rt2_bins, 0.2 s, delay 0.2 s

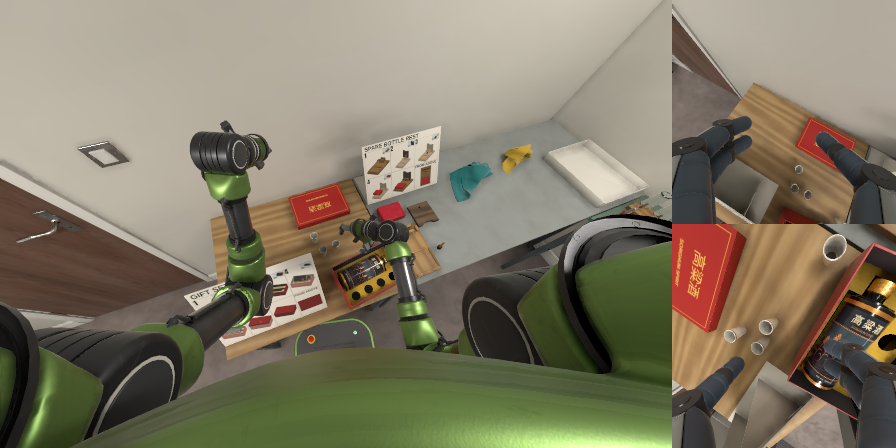R 445 -121 980, 16 19 -97, -63 -74 -25, 87, tips 0 -53 145, 12 51 146, -12 51 146. L 575 179 1297, 45 35 -82, 61 -80 0, 70, tips 0 44 145, 12 -43 146, -12 -42 147. Base. Camera 96 -8 1783, 47 -6 -88, -13 -99 0

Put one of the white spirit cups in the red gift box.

0 135 134 119 113 130 164 127 128 136 128 128 120 128 128 120 128 128 128 128 128 128 128 113 128 128 128 128 128 128 128 128 128 128 128 128
